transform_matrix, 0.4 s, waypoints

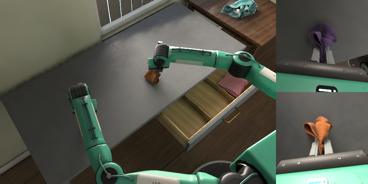R 771 86 845, 28 -9 -96, -38 -92 -2, 12. L 686 541 856, 1 2 -100, -41 -91 -2, 12. Base. Camera 97 578 1842, 50 -27 -83, -50 -87 -2
right matrix: 0.881 -0.383 0.277 0.771 -0.373 -0.923 -0.090 0.086 0.291 -0.024 -0.956 0.845; gripper: 0.012
left matrix: 0.911 -0.413 0.008 0.686 -0.413 -0.910 0.016 0.541 0.001 -0.018 -1.000 0.856; gripper: 0.012
base: 0.000 0.000 0.000

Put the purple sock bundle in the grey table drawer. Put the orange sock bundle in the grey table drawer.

right matrix: 0.930 -0.289 0.226 0.728 -0.273 -0.957 -0.103 0.043 0.246 0.034 -0.969 0.865; gripper: 0.006
left matrix: 0.950 -0.312 -0.002 0.653 -0.312 -0.950 0.009 0.452 -0.004 -0.008 -1.000 0.863; gripper: 0.006
